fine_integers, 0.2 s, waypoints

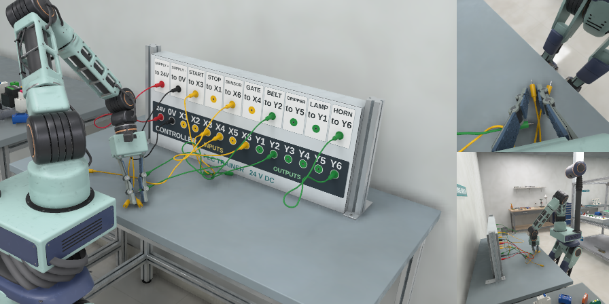R 344 41 24, -25 -44 -86, -87 49 1, 21. Base. Camera -715 -863 796, 79 46 -41, 52 -85 6
34439,4094,2435,13478,-22961,3551,2125,0,0,0

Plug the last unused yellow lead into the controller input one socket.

34508,4154,2339,13514,-22966,3523,30,20,3,-2
